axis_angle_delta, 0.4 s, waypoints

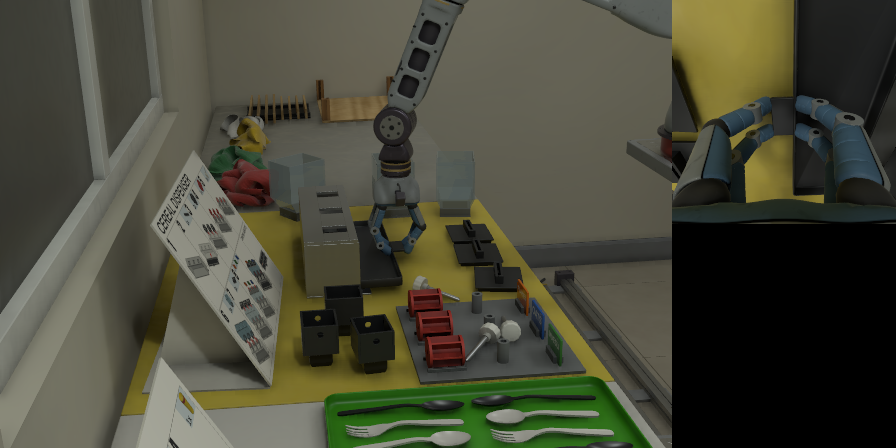R 760 -181 29, 1 -1 -100, 100 0 1, 22, tips 18 -19 146, 18 19 146, -18 19 146, -18 -19 146. Base. Camera 973 1463 649, -5 -94 -33, -100 7 -4

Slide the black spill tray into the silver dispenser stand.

position: 2.4 0.0 -0.5; rotation: 0.04 -0.98 0.18 0.2; gripper: 0.7; thumb: 0.0 2.2 -0.9; index: 0.0 -3.3 -1.7; middle: 0.0 -3.2 -1.7; ring: 0.0 3.3 -1.6
base: 0.0 0.0 0.0
